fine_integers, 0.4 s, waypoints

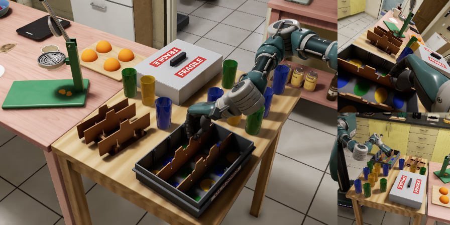R 472 -11 83, 15 17 -97, 97 -24 11, 0, tips 13 38 124, 23 51 125, 7 51 126, -10 41 57, -21 38 54. Camera 130 726 832, 39 -67 -63, -87 -50 0
47246,-1098,8307,-24171,-19197,-3482,0,1251,3794,12368,2271,5057,12475,689,5118,12639,-951,4079,5736,-2130,3789,5443

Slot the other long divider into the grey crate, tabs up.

47306,-1032,8244,-24167,-19200,-3473,445,1271,3336,12389,2283,5623,12485,651,5687,12641,-963,4087,5696,-2008,3790,5421
